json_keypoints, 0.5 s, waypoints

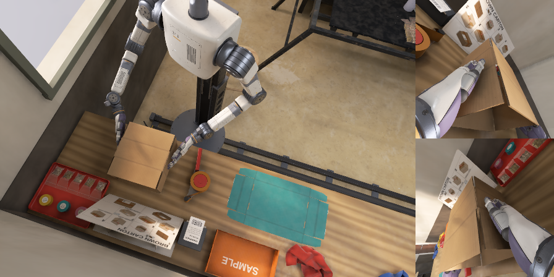R 478 -68 961, -13 99 -10, 90 7 -43, 31, tips 56 104 74, 27 144 96, 4 155 99, -18 146 95, -40 123 85. L 410 98 943, 54 -84 -6, -81 -54 24, 31, tips 55 -104 75, 27 -144 96, 4 -155 100, -18 -145 98, -40 -123 85. Base. Camera 705 499 2241, -33 -19 -92, -62 79 6
{"right": {"points": [493.2, -186.4, 973.8, 454.9, -69.9, 972.2, 500.9, -66.2, 950.5], "thumb": [55.6, 103.8, 74.1], "index": [26.8, 144.0, 95.9], "middle": [4.3, 155.5, 98.9], "ring": [-17.7, 145.9, 95.4], "little": [-40.1, 122.7, 85.4]}, "left": {"points": [345.1, 198.8, 949.8, 389.4, 84.5, 948.6, 430.6, 111.8, 936.6], "thumb": [55.2, -103.8, 74.8], "index": [26.6, -144.0, 95.9], "middle": [4.0, -155.5, 99.5], "ring": [-17.8, -144.5, 98.3], "little": [-40.3, -123.4, 84.9]}, "base": [0.0, 0.0, 0.000]}

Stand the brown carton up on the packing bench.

{"right": {"points": [524.7, -160.2, 1064.9, 488.9, -43.1, 1062.8, 520.8, -44.5, 1024.9], "thumb": [56.5, 104.2, 74.3], "index": [26.8, 143.4, 96.5], "middle": [4.7, 152.6, 102.2], "ring": [-17.8, 144.6, 98.0]}, "left": {"points": [383.5, 220.0, 1049.3, 423.4, 104.1, 1047.1, 455.1, 126.2, 1016.3], "thumb": [55.3, -104.3, 75.1], "index": [26.6, -143.2, 97.6], "middle": [4.9, -153.4, 101.9], "ring": [-18.2, -145.4, 96.8], "little": [-40.0, -124.0, 83.4]}, "base": [-0.1, 0.4, 0.000]}
